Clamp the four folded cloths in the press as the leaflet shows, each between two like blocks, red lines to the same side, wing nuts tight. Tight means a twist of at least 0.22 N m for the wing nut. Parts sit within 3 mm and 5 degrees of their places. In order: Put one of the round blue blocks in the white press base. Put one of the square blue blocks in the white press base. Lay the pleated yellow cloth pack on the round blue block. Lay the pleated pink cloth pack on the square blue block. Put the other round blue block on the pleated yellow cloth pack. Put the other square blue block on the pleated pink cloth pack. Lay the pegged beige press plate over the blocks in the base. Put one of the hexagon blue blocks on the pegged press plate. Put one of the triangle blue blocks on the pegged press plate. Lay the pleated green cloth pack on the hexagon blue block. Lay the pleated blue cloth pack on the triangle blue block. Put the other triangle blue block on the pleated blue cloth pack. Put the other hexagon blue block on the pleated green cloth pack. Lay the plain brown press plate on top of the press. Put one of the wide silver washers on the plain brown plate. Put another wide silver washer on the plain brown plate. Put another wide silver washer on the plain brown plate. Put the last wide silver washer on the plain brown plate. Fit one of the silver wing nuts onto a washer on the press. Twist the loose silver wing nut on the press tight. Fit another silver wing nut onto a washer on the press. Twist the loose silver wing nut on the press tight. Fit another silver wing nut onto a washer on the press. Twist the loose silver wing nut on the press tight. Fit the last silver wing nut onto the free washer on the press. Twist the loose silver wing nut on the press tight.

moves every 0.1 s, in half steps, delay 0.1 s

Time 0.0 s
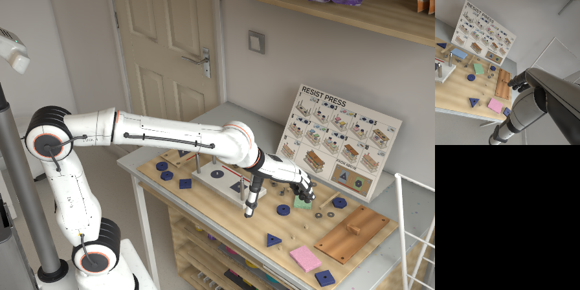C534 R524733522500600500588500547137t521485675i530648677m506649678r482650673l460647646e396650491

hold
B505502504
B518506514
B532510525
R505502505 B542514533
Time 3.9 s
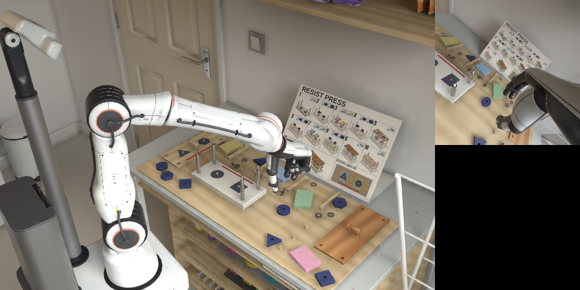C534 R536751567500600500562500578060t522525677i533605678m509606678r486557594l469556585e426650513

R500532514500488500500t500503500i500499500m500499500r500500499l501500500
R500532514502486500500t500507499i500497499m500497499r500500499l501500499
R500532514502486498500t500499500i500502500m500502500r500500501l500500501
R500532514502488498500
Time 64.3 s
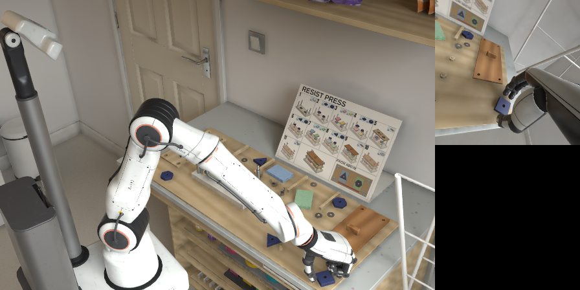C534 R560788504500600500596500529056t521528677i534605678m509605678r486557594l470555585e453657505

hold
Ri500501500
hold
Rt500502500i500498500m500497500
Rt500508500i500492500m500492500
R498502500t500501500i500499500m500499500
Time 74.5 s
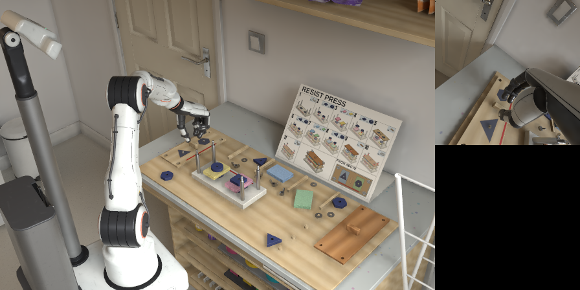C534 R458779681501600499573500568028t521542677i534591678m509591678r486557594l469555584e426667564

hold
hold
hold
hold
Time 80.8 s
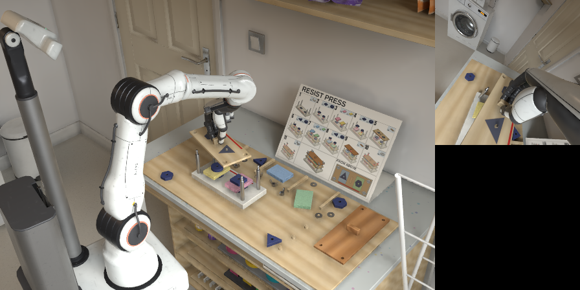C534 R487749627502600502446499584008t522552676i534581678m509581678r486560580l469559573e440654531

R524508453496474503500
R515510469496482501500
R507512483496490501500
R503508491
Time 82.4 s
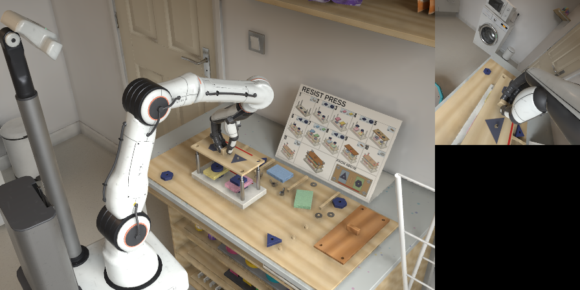C534 R492753619499600502431498573008t522552676i534581678m509581678r486560580l469559573e445656533

R499506496
R498506498
R498508498
R500508498
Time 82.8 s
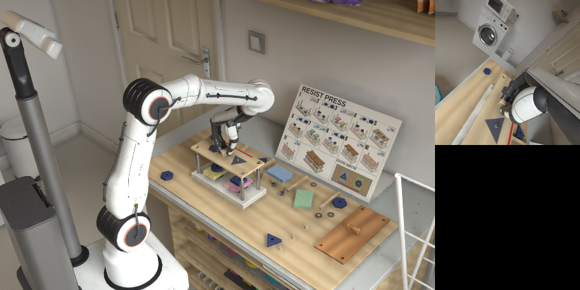C534 R492755619499600502431498573008t522552676i534581678m509581678r486560580l469559573e445656533

R499508496
R499508496
R500508498
R500508498
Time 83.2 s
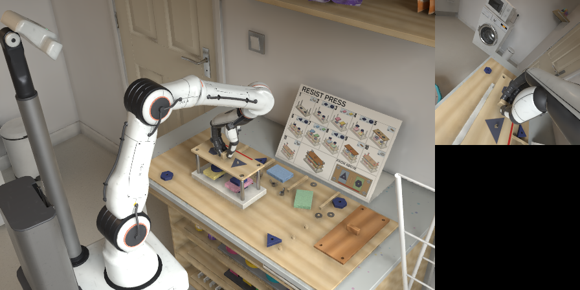C534 R492757619499600502431498573008t522552676i534581678m509581678r486560580l469559573e446656534

R498508498
R498508498
R499506496
R499508496
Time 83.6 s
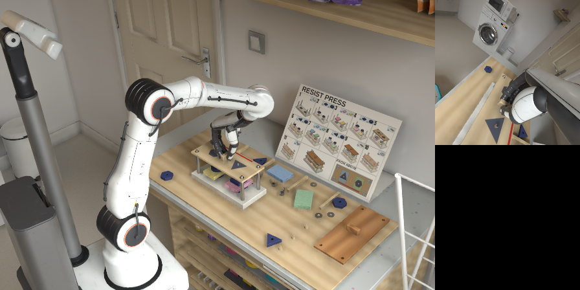C534 R492759619499600502431498573008t522552676i534581678m509581678r486560580l469559573e446657534

R499508496
R498508498
R500508498
R500508498
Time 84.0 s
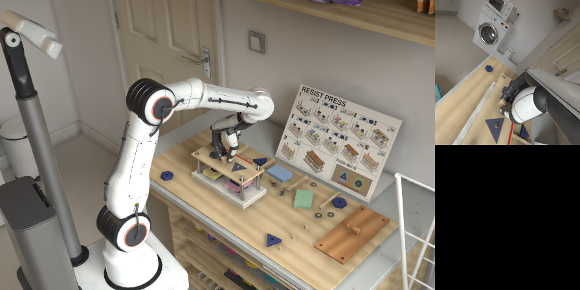C534 R492762619499600502431498573008t522552676i534581678m509581678r486560580l469559573e447657535

R500508498
R500506498t503530488m498483492r499501499l500500499
R499506496
R499508496
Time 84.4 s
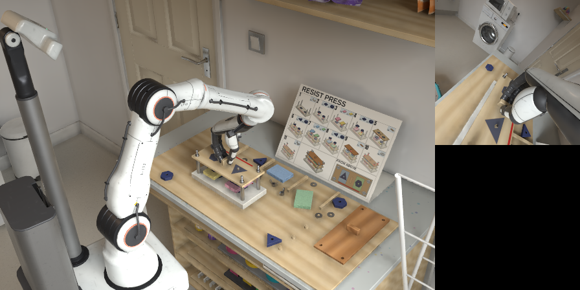C534 R492764619499600502431498573008t521552676i534581678m508581678r485561579l469559572e447658535

R498508498
R498508498
R500508498
R499508496
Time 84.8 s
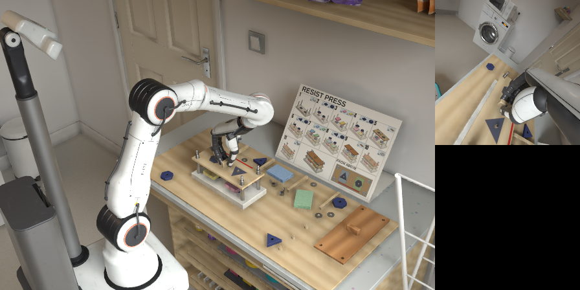C534 R492766619499600502431498572008t521552676i534581678m508581678r485561579l469559572e448658536

R499508496
R500508498
R500508498
R498508498
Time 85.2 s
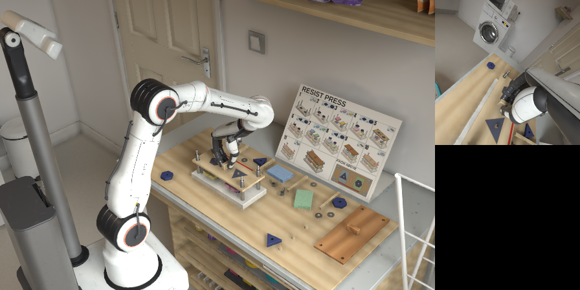C534 R492769619499600502431498573008t521552676i534581678m508581678r485561579l469559572e449658537

R497508496
R499508496
R500506498
R500506498
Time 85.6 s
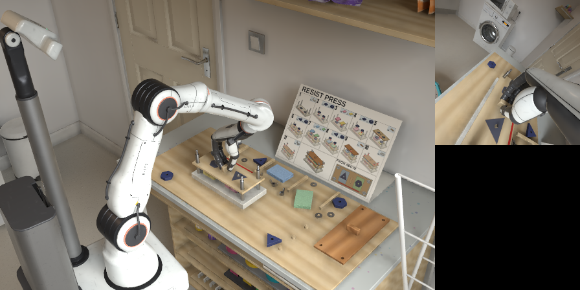C534 R492771618499600502431498573008t521552676i534581678m508581678r485561579l469559572e449659537

R500506498
R500506498
R500498498
hold
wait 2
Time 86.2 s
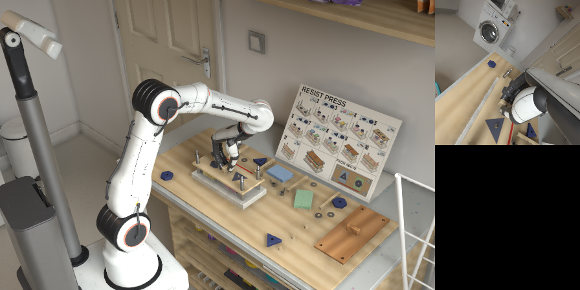C534 R492772619499600502431498573008t521552676i534581678m508581678r485561579l469559572e450659537

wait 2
Rt502522492i498489496m500488494
R497498496t500506498i499497499m500496498
Rt500499500i500501500m500501500
Rt500499500i500501500
R500498498t500499500i500502500m500502500
R500494498t500498500i500502500m500502500
R498476498t500494500i500507500m500507500r500499502l500499502
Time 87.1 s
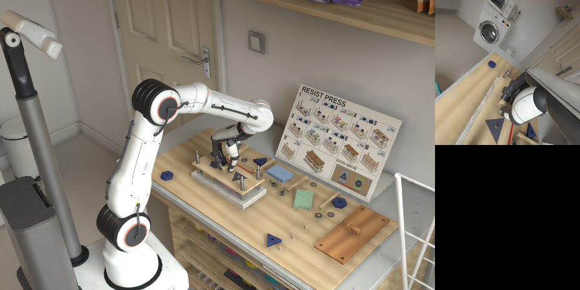C534 R492771618499600502431498573014t521549676i534584678m508584678r485561579l469559572e449659537

R492456499500502500500t500488500i500512500m500511500r500498506l501498505
R467440508500508500500t500485500i500516500m500515500r501496506l501497508
R436432517498516500500t500485500i500515500m501515499r500498508l501499506
R409438524498518498500i500509500r500499504l501500503
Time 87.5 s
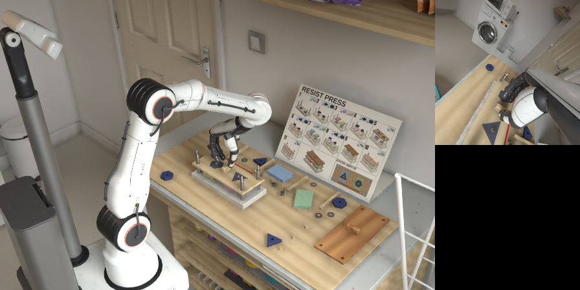C534 R485760621500600502436498577046t521533676i534601678m508600678r486557586l469556579e441655532

R393454527500520500500m501505500r500500503l501500502
R389480529500520500500r500500503l500500502
R389506529500520500500l500500502
R395540526500520502500r500500503l500500502
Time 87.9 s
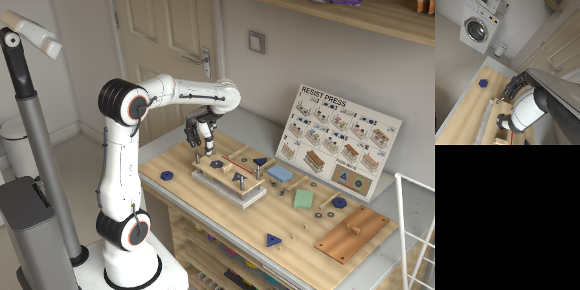C534 R464754627501600500447500585055t521529676i534605678m509605678r486557590l469556582e428651523

R405564525502518502500r500500503l501500502
R412578521502518502500
R420576520502518502500l501499501
R434570516502518500500
